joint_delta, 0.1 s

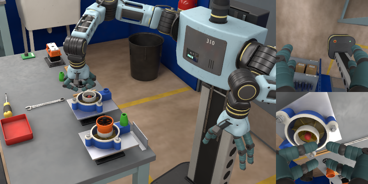R joints 108 48 -115 91 98 -92 75, 491 -296 981, -13 -19 -97, 81 -59 1, 13, tips 19 -15 109, 19 14 109, -19 14 109, -19 -15 109. L joints 128 84 -116 124 -80 98 -50, 372 333 1046, 0 0 -100, 0 -100 0, 112, tips 19 66 131, 19 -66 131, -19 -66 131, -19 66 131. Torso joints 707. Base. Camera 1029 686 1682, -55 -64 -54, -77 64 3

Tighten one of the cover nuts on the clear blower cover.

R513563497594442548220501t500500500i500501500m500500500r500500500 L500500500500499499500500 B500500500
